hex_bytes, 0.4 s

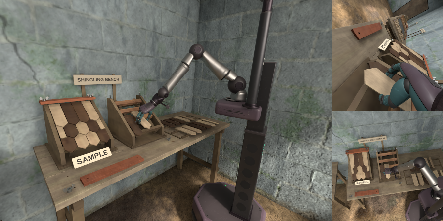R -147 346 1063, -30 90 31, -71 0 -70, 53, tips 15 12 124, 24 80 125, 7 80 125, -11 43 56, -22 42 51. Base. Camera 1264, 1 25 97, 100 -4 0

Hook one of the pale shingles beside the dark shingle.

7F37FA8CD7F67F28059AF800800800800800800800800800800800800800800800800800800
